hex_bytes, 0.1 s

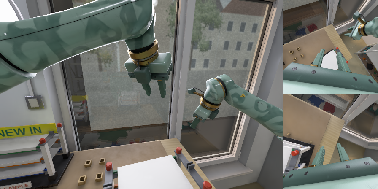R 258 261 448, -8 91 42, 70 -25 67, 40. L 44 80 325, 29 82 49, 86 0 -51, 40. Base. Head -10 15. Camera 608, 0 26 97, 100 0 0

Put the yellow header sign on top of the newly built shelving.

800800800800800800A2F800800800800800800A337B590A801800800
